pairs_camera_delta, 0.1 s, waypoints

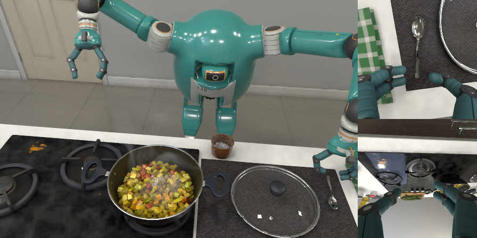R -308 -151 1008, -1 100 -1, 100 1 -1, 66, tips 0 -42 146, 12 41 147, -12 41 146. L 484 178 944, -6 85 52, -96 -19 21, 40, tips 0 29 130, 12 -28 131, -12 -28 131. Camera 756, 1 -78 -63

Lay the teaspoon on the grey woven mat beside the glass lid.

R: position x=+1 y=+0 z=+0 rotation rx=-0.2 ry=-0.3 rz=-0.6 grip=+1 thumb thumb_x=+0 thumb_y=+0 thumb_z=+0 index index_x=+0 index_y=+0 index_z=+0 middle middle_x=+0 middle_y=-1 middle_z=+0 | L: position x=+7 y=-59 z=-22 rotation rx=+0.0 ry=+0.5 rz=-0.2 grip=-1 thumb thumb_x=+0 thumb_y=+0 thumb_z=+0 index index_x=+0 index_y=+0 index_z=+0 middle middle_x=+0 middle_y=+0 middle_z=+0
